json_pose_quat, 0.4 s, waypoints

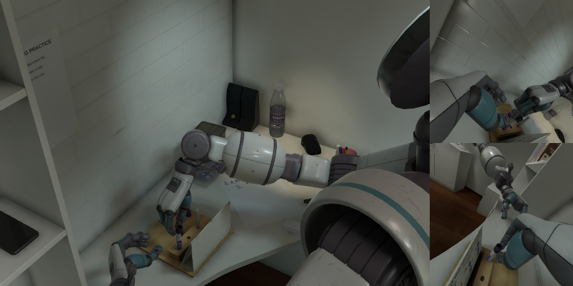R 647 143 122, 0 4 -100, -18 98 4, 0, tips 20 46 152, 24 73 154, 8 56 78. L 615 252 149, 17 -93 -32, -98 -18 -1, 28, tips 21 -34 153, 34 -82 155, 9 -82 155. Base. Camera -236 706 1177, 63 -51 -59, -65 -76 -3
{"right": {"position": [0.647, 0.143, 0.122], "rotation": [0.002, -0.090, 0.996, 0.020], "gripper": 0.000, "thumb": [0.020, 0.046, 0.152], "index": [0.024, 0.073, 0.154], "middle": [0.008, 0.056, 0.078]}, "left": {"position": [0.615, 0.252, 0.149], "rotation": [0.370, 0.620, -0.524, 0.451], "gripper": 0.028, "thumb": [0.021, -0.034, 0.153], "index": [0.034, -0.082, 0.155], "middle": [0.009, -0.082, 0.155]}, "base": [0.000, 0.000, 0.000]}

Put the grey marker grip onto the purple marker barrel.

{"right": {"position": [0.645, 0.142, 0.121], "rotation": [0.002, -0.091, 0.996, 0.019], "gripper": 0.003, "thumb": [0.021, 0.042, 0.152], "index": [0.024, 0.078, 0.154]}, "left": {"position": [0.616, 0.252, 0.150], "rotation": [0.370, 0.620, -0.524, 0.452], "thumb": [0.021, -0.033, 0.153], "middle": [0.008, -0.082, 0.155]}}
